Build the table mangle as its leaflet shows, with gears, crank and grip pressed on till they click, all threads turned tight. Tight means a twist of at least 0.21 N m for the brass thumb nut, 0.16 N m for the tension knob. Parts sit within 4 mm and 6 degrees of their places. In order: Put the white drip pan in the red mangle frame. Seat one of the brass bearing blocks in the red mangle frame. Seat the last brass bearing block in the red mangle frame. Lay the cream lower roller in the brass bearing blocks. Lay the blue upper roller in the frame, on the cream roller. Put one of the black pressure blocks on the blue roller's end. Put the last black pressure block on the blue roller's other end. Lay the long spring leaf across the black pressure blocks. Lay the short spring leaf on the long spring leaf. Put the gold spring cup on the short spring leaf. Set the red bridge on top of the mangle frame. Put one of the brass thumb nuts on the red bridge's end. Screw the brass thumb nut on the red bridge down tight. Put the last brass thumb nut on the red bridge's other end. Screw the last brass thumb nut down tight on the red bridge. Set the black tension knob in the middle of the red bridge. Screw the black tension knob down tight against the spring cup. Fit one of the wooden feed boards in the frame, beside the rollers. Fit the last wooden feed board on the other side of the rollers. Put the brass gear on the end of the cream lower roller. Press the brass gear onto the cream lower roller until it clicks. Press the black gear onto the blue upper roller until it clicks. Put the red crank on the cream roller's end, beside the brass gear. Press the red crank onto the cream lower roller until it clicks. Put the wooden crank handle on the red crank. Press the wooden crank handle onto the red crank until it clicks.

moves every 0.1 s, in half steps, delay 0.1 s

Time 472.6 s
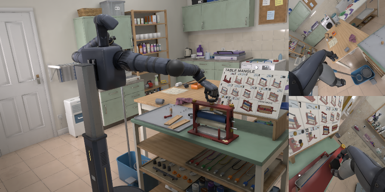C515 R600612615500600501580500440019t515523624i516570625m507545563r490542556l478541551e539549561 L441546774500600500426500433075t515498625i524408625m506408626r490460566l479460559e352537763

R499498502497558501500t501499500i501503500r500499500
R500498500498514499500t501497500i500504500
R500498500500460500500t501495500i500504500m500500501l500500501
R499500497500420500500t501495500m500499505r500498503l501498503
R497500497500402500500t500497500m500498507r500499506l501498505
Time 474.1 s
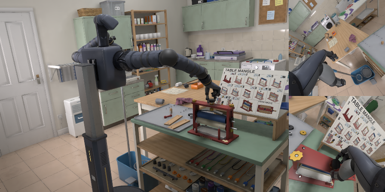C515 R600612615500600499581501559029t515516624i516576625m507544574r490540565l479539559e528532550 L441546774500600500426500433075t515498625i524408625m506408626r490460566l479460559e352537763

R500498500502444501500
R500498500500442500500
R499500502500438500500
R499500502500424500500
R501500503502412501500
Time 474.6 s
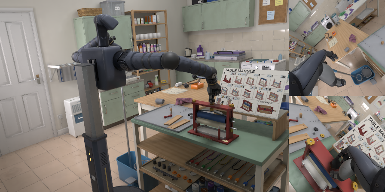C515 R600612615500600499540501592029t515516624i516576625m507544574r490540566l478539559e531537552 L441546774500600500426500433075t515498625i524408625m506408626r490460566l479460559e352537763

R502500501502404501500
R500502500500400500500e555560576
R500502500498400499500
R499498502498408499500
R497500501497444501500
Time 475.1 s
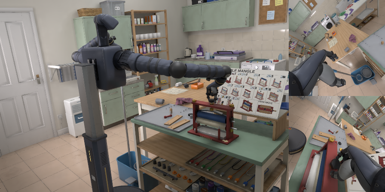C515 R601612615501600501455499589029t515516624i516576625m507544574r490540566l478539559e543552568 L441546774500600500426500433075t515498625i524408625m506408626r490460566l479460559e352537763

hold
hold
hold
hold
R502500501500498500500t500501500i500499500
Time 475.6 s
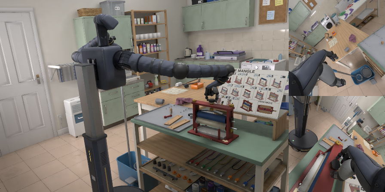C515 R600612615500600500435500576029t515516624i516576625m507544574r490540566l478539559e546554576 L440546774500600500426500433075t515498625i524408625m506408626r490460566l479460559e352537763

R501500503500490500500t500505500i500495500
R500500500500484500500
R498500499500492500500t500505500i500495500
R501500498498508499500t500505500i500495500
R501500498498546499500
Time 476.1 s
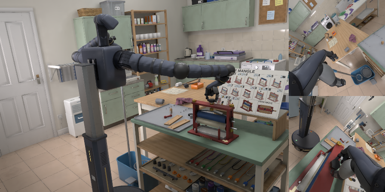C515 R600612615500600500429500571022t515521625i516571625m507544574r490540566l478539559e547555578 L441546774500600500426500433075t515498625i524408625m506408626r490460566l479460559e352537763

R501500498500582500500t500503499i500496499
R499498497500598500500t501509498i501489497m500500498r500500498l500500498
R499498497501602498500t502516496i502483495m500500497r500500497l501500497
R499498497503604499500t503517496i502481495m500500497
R499498497503600499500t503518496i502481495m500500497r500500497l501501497
